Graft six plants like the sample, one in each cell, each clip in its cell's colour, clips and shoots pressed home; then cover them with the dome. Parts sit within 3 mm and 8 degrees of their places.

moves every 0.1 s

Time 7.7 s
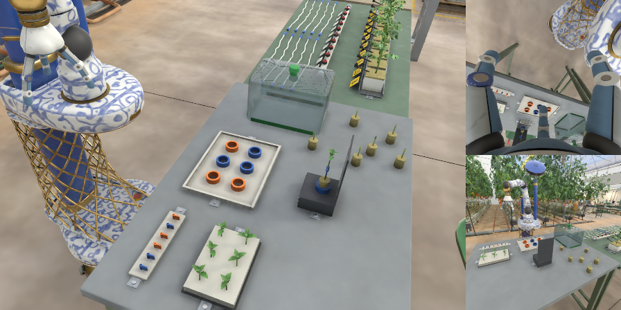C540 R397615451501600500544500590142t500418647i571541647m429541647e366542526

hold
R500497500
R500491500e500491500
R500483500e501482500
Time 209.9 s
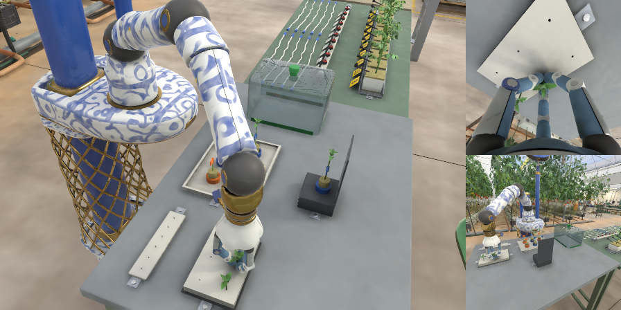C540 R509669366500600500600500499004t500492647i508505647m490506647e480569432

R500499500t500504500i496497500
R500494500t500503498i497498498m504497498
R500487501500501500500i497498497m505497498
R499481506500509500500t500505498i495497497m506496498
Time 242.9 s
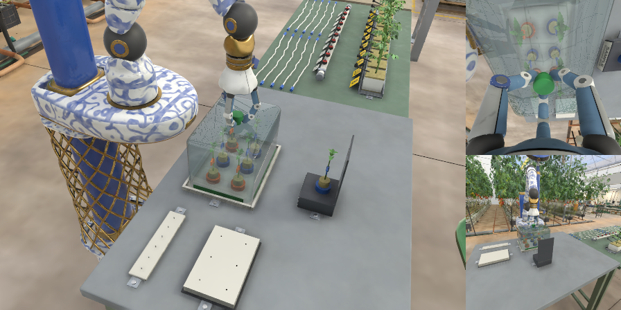C540 R507636449501600501555500416023t500480646i517510646m483510646e454524485

R500502500
hold
R500500500
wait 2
R500500500t500509496i489493495m511495495
Rt500503499i496498499m504498499
Rt500499500i501500500m499500500
Rt500499500i501501500m499501500
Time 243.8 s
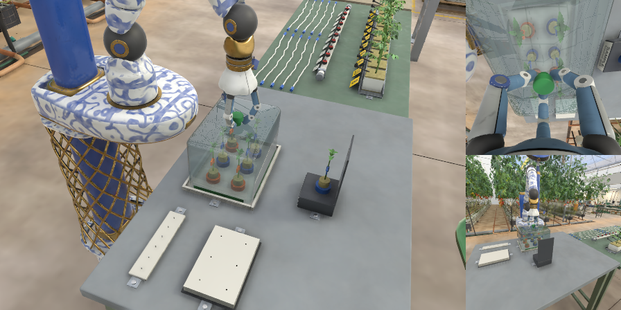C540 R507637449501600500555500416026t500478646i518510646m482510646e455524485

Rt500498500i502501500m498501500
Rt500498500i502501500m498501500
Rt500497500i502501500m498501500
Ri502501500m498501500
Rt500497500i503502500m497502500
Rt500493500i507504500m492504500
Rt500492501i508505501m491505501
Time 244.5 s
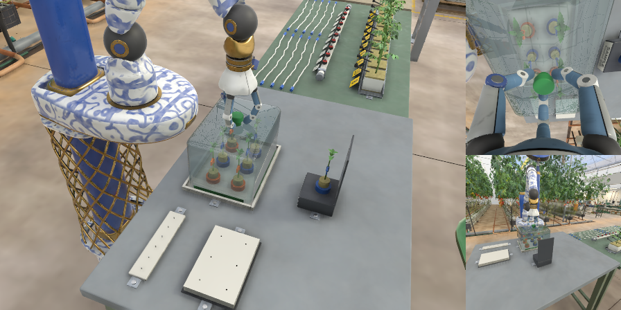C540 R507637449501600501555500416035t500474646i522512646m479512646e455524485

Rt500492501i508505501m492505501
R500499500t500492501i508505501m492505501
R500495500t500493500i507504501m493504501
R500488500t500499500i503502500m496502500
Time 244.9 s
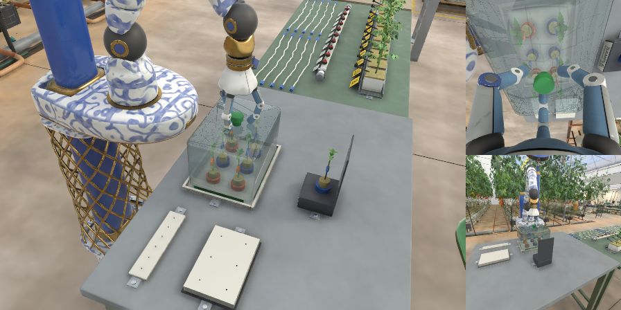C540 R507636449501600501555500416056t500464647i531518647m469518647e454524485

R500479500t500503500i499499500m501499500
R500472500i497498500m503498500
R500465500
R500462499m502499500
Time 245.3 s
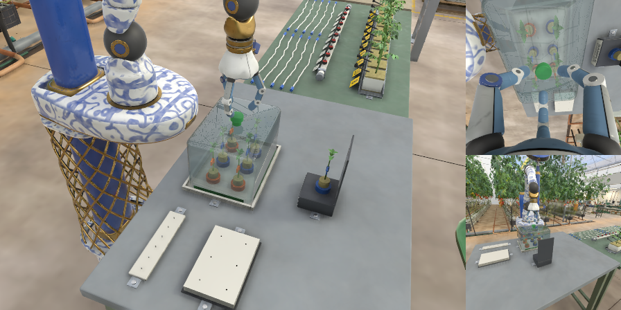C540 R507624449501600500555500416052t500466647i530517647m470517647e446522486

R500465500
R501471500
R501480500
R500487500
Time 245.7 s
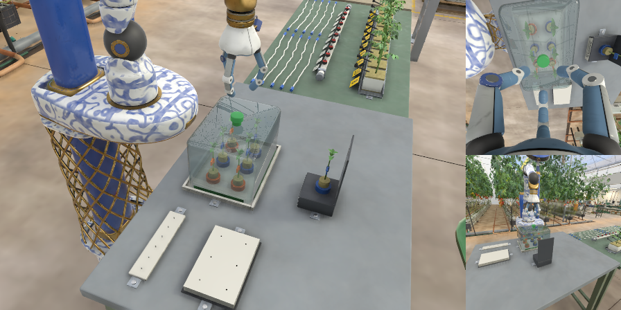C540 R507611449501600500555500416051t500467647i529517647m471517647e440521487

R500494500
hold
hold
hold
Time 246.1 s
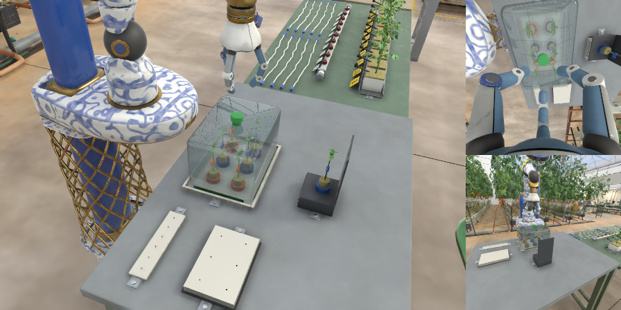C540 R507609449501600501555500416051t500467647i529517647m471517647e440521487

hold
hold
hold
hold
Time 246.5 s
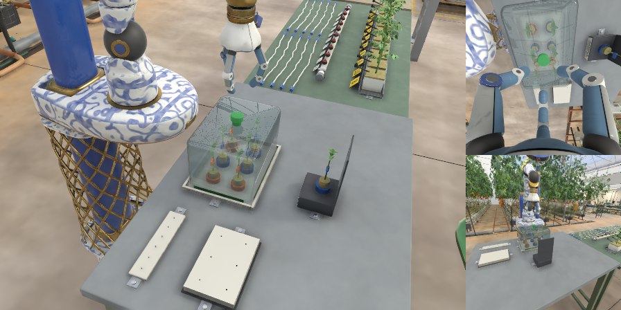C540 R507609449501600501555500416051t500467647i529517647m471517647e440521487

hold
hold
hold
hold
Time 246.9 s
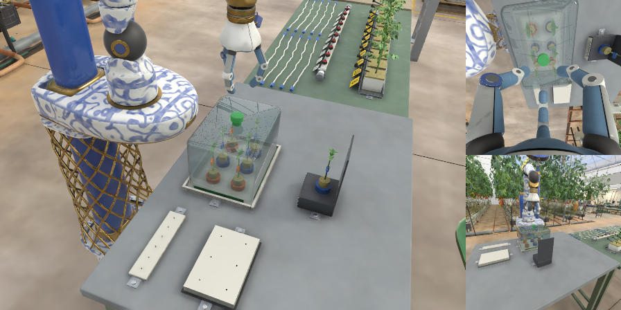C540 R507609449501600501555500416051t500467647i529517647m471517647e440521487

done
